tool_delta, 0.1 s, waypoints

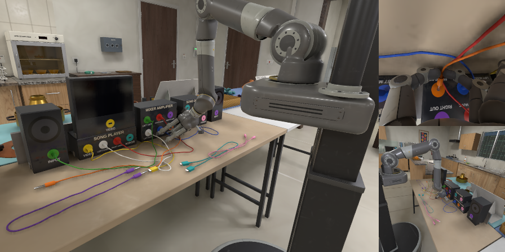R -55 425 1086, -53 79 30, -61 -11 -78, 3, tips 0 -15 159, 30 125 156, 0 12 161, -30 121 161. Base. Camera 437, 1 32 95, 100 -4 0

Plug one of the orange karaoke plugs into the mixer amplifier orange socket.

R500500500501501499497t500508495i500493506m500486492r500494504 B500500500
